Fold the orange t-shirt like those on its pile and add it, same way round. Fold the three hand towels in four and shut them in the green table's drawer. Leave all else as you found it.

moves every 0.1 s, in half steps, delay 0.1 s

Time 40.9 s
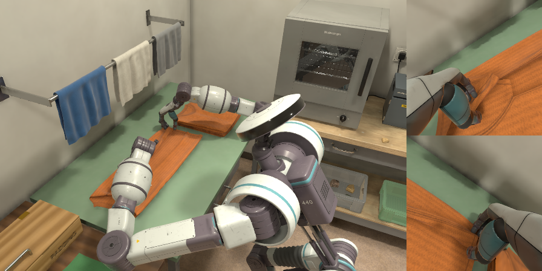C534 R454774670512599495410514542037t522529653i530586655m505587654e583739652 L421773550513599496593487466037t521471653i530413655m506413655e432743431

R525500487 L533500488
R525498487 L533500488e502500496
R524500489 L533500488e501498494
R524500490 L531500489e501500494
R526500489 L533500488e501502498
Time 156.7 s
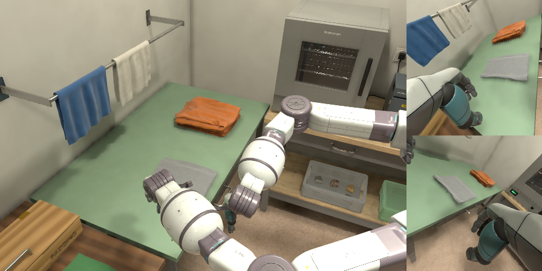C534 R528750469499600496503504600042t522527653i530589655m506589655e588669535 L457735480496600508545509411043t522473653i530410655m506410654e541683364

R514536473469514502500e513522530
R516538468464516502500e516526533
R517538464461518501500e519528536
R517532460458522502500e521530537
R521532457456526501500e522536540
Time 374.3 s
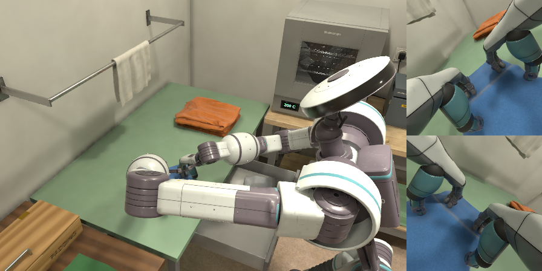C534 R485776561499600502440498580060t521516653i530596655m506596654e604740590 L451775545500600502523502403059t521483653i530404655m506404654e463664420

Rt500505500i500495500m500495500 Li500505500m500505500
Rt500505500i500495500m500495500 Lt501495500i500505500m500504500
Rt500505500i500495500m500495500 Lt501495500i500505500m500504500
Rt501505500i499495500m500495500 Li500505500m500504500
Rt501506500i499495500m500495500 Lt500495500i499506500m500504500
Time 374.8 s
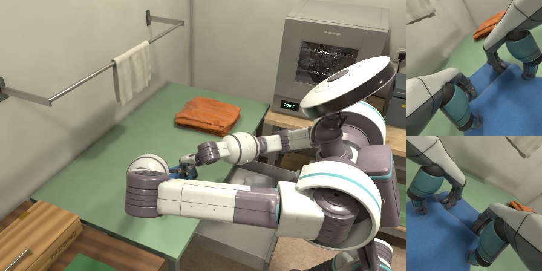C534 R485776561499600502440498580048t521520653i530589655m506588654e604740590 L451775545500600502523502403048t521478653i530410655m506411654e463664420

Ri500495500m500495500 Lt500495500i499506499m500504500
Rt500506500i500494500m500495500 Li499506499m500504500
Rt500506500i500494500m500495500 Lt500495500i500506500m500504500
Rt500506500i500494500m500495500 Lt500495500m500504500
Rt500506500i500493500m500495500 Lt501495500i500504500m499504500
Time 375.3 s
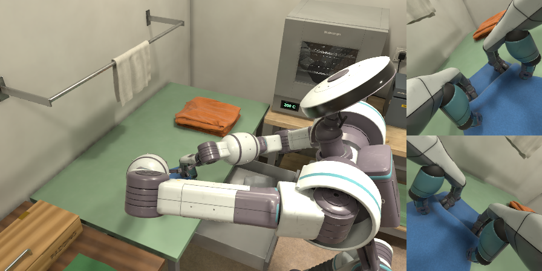C534 R485776561499600502440498580036t521526653i530582655m506582654e604740590 L451775545500600502523502403037t521474653i530418655m506416654e463664420

Rt501506500i500493500m500495500 Lt501495500i500506500m499504500
Rt501507500i499492499m500495500 Lt501495500m500504500
Rt501507500i499492499m500495500 Lt500494500i500505500m500504500
Rt500507500i500492499m500495500 Lt500494500i500506500m500504501
Rt500507500m500495500 Lt500494500i500506500m500504501
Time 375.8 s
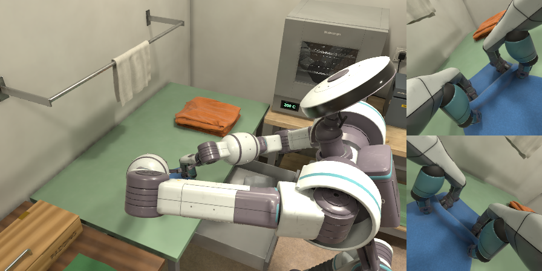C534 R485776561499600502440498580022t521532654i530574655m506575655e604740590 L451775545500600502523502403027t521469653i530424655m506421654e463664420

Rt500508499i500493499m500495500 Lt500494500i500507500m500505500
Rt500508500i499493500m499495500 Lt500494499i500508499m500506499
Rt500503499i499493499m499494499 Lt500493500i500508499m500506500
Ri500491498m500494499 Lt501498500i500508499m500505500
Ri500496499m500494500 Li499504499m500506500
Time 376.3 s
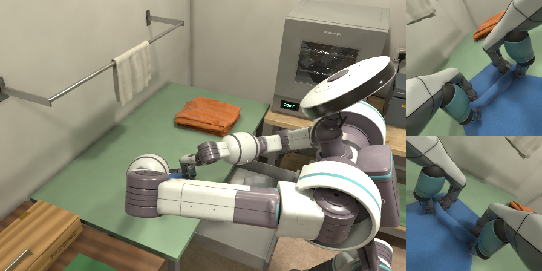C534 R485776561499600502440498580011t521537654i530568656m505569655e604740590 L451775545500600502523502403015t521464654i530431656m506427655e463664420

R502510501m500494500 Lt501486497i499510497m500505498
Rt501514497i499491497m500497498 Lt502475493i499516494m500508496
Rt502525493i499484493m501494495 Lt503466489i499522491m500510495
Rt504534489i498478490m501491494 Lt503468489
Ri498479491
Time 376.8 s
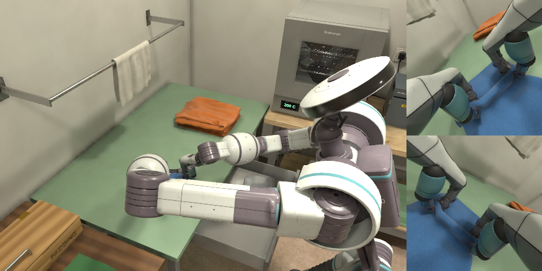C534 R485776561499600502440498580007t521538653i531564655m506566654e603740590 L451775545500600502523502403008t521461654i527435655m506430655e463664420

Lt504469489m501510495
hold
Rt503532489i496479491m501490496 Li503521491
hold
Rm501489495 Lm501510496
Rt503533488i497478490 Lt501469489
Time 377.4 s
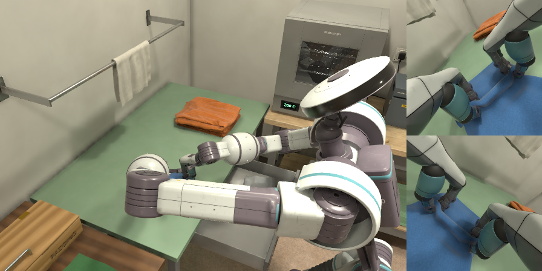C534 R485776561499600502440498580005t522539654i532564655m506565655e603740590 L451775545500600502523502403007t524461654i533436655m506431654e463664420

Rm501489495
Lm500510496
hold
R501498503500500500500e505510487 L498498499e500526480
R498480504e512520462 L495478502501500503500e505554458
R495456502501500503500e512518440 L495456502t500468488e515562450
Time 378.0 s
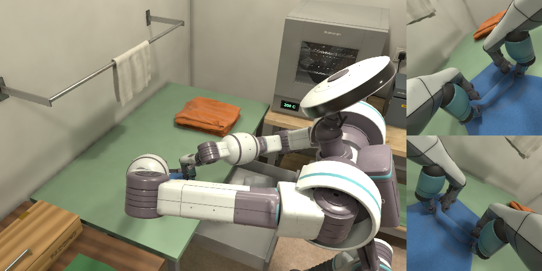C534 R484776561499600502440498580005t521539654i529564655m505565655e604741589 L451775545500600502523502403005t525461654i535437655m506434654e463665419

R495436502503500503500e509508432 L493434501e524552454
R500438500e507502433 L498434499501500503500i493520491e530546465
R502454501e507492442 L500452500e532530477
R501460503e507486447 L499462502i494521491m500508496e536522487
R501466503e511484444 L500468500i496523490e541522491
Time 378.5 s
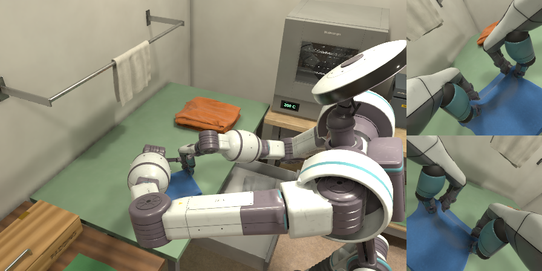C534 R483761561497600502440497580005t521539654i529564655m505564655e606743573 L450759546498600503524503403004t524460654i532435655m506435654e468677409

R504476500e512488436 L502478496501500498500e550530495
R508494497501500498500e517494429 L506496496t502468488e556540502
R510514496500500496500e514512436 L509518495499500497500e546556504
R508520497e507518462 L506524496e523544503
Le504522500
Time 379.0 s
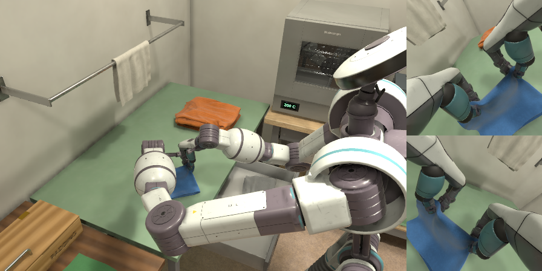C534 R484755561498600501440498580005t521539654i529564655m505564655e609740557 L451754545499600503524503403004t523460654i531436655m505435653e481686408

hold
hold
L500496500
hold
hold
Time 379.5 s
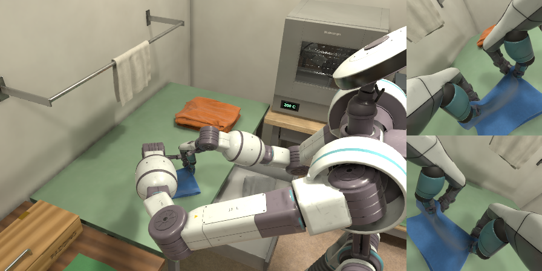C534 R485758561499600501440498580005t521539654i529564655m505564655e609742555 L451757545500600502524502403004t523460654i531436655m505435653e482689408

hold
hold
hold
R498486504502498501500 L498486499499496502500
R498476506502494501500 L497476497499492502500
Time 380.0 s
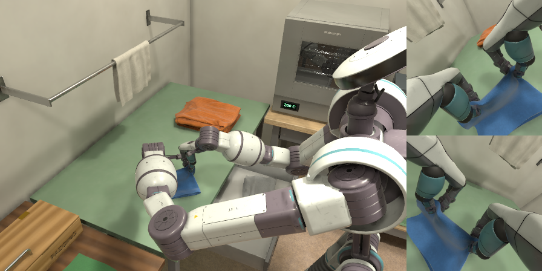C534 R485758561499600501440498580005t521539654i529564655m505564655e609742555 L451757545500600502524502403004t523460654i531436655m505435653e482689408

R494468508502490501500 L498470495501490503500
R492468508502488501500 L499468493501488503500
R492466509502486501500 L499466493501486503500
R492466509501484503500 L499464493501484503500
R491466511501482503500 L502466490502480501500
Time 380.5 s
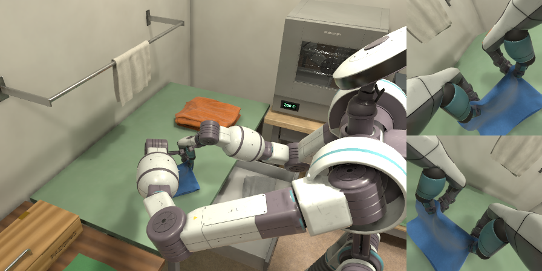C534 R483751562498600503433497574005t521539654i529564655m505564655e608740559 L451751544499600503533503406004t522460654i531436655m505435653e481687405

R491468511503480503500 L503466488504478502500
R488470512503478503500 L505468487503476503500
R488474512501474503500 L508474486501474503500
R486476513501470503500 L513478484501468503500
R485478515501468503500 L516480483501464503500
